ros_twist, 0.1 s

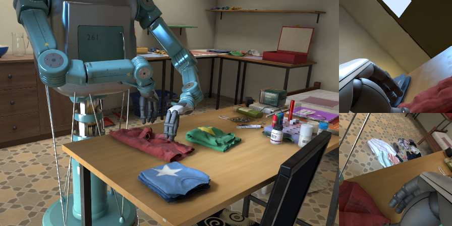R 341 70 69, 5 -13 -99, -38 92 -14, 30, tips 15 25 124, 21 69 125, 4 69 125. L 515 36 62, 24 -44 -87, -41 76 -50, 21, tips 15 -29 124, 21 -65 125, 4 -65 125. Base. Camera 1267 -648 440, -71 64 -28, 66 75 4

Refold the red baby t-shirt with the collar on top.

right_twist: {linear: {x: 0.003, y: 0.000, z: 0.108}, angular: {x: -0.01, y: -0.04, z: 0.00}}
right_gripper: {position: 0.030}
right_thumb: {thumb_x: 0.000, thumb_y: 0.000, thumb_z: 0.000}
right_index: {index_x: 0.000, index_y: 0.000, index_z: 0.000}
right_middle: {middle_x: 0.000, middle_y: 0.000, middle_z: 0.000}
left_twist: {linear: {x: 0.004, y: 0.003, z: 0.109}, angular: {x: 0.00, y: 0.00, z: 0.00}}
left_gripper: {position: 0.022}
left_thumb: {thumb_x: 0.000, thumb_y: 0.000, thumb_z: 0.000}
left_index: {index_x: 0.000, index_y: 0.000, index_z: 0.000}
left_middle: {middle_x: 0.000, middle_y: 0.000, middle_z: 0.000}
cmd_vel: {linear: {x: 0.000, y: 0.000}, angular: {z: 0.00}}
